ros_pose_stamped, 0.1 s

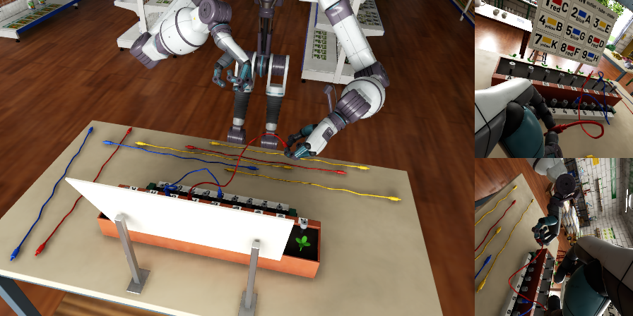R 655 -26 306, 62 -16 -77, 26 97 1, 12, tips 24 35 133, 26 81 135, 9 54 93. L 722 188 155, -9 -78 -62, -99 -1 15, 0, tips 24 -45 132, 27 -70 135, 9 -55 78. Base. Camera 1590 177 861, -74 -13 -66, -20 98 4
right_pose: {position: {x: 0.6546, y: -0.0265, z: 0.3064}, orientation: {x: 0.125, y: 0.932, z: -0.041, w: 0.338}}
right_gripper: {position: 0.0122}
right_thumb: {thumb_x: 0.0244, thumb_y: 0.0350, thumb_z: 0.1332}
right_index: {index_x: 0.0262, index_y: 0.0810, index_z: 0.1352}
right_middle: {middle_x: 0.0086, middle_y: 0.0541, middle_z: 0.0929}
left_pose: {position: {x: 0.7217, y: 0.1876, z: 0.1549}, orientation: {x: 0.661, y: -0.609, z: 0.260, w: 0.353}}
left_gripper: {position: 0.0000}
left_thumb: {thumb_x: 0.0241, thumb_y: -0.0448, thumb_z: 0.1321}
left_index: {index_x: 0.0271, index_y: -0.0705, index_z: 0.1347}
left_middle: {middle_x: 0.0088, middle_y: -0.0554, middle_z: 0.0785}
base: {forward: 0.0000, left: 0.0000, turn_left: 0.000}

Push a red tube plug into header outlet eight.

right_pose: {position: {x: 0.6518, y: -0.0060, z: 0.3116}, orientation: {x: 0.125, y: 0.932, z: -0.041, w: 0.337}}
right_gripper: {position: 0.0126}
right_thumb: {thumb_x: 0.0246, thumb_y: 0.0341, thumb_z: 0.1331}
right_index: {index_x: 0.0262, index_y: 0.0808, index_z: 0.1351}
right_middle: {middle_x: 0.0087, middle_y: 0.0541, middle_z: 0.0931}
left_pose: {position: {x: 0.7157, y: 0.1506, z: 0.1707}, orientation: {x: 0.613, y: -0.604, z: 0.305, w: 0.407}}
left_thumb: {thumb_x: 0.0257, thumb_y: -0.0553, thumb_z: 0.1269}
left_index: {index_x: 0.0292, index_y: -0.0585, index_z: 0.1278}
left_middle: {middle_x: 0.0088, middle_y: -0.0550, middle_z: 0.0791}
base: {forward: -0.0001, left: 0.0001, turn_left: 0.000}
